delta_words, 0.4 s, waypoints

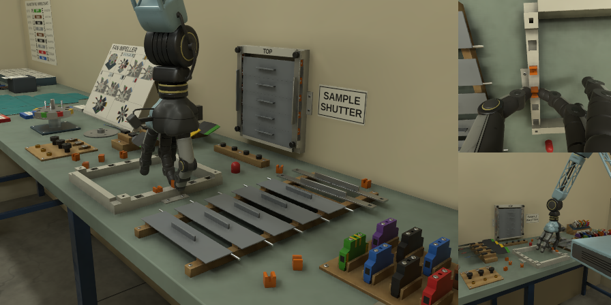R -114 335 922, -1 100 0, -55 -1 83, 9, tips 0 -17 175, 30 98 175, 0 15 177, -30 94 176. Camera 1225, 0 29 96, 100 0 0

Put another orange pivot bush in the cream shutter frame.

R open 4t500498500i500501500m500503500r500500500
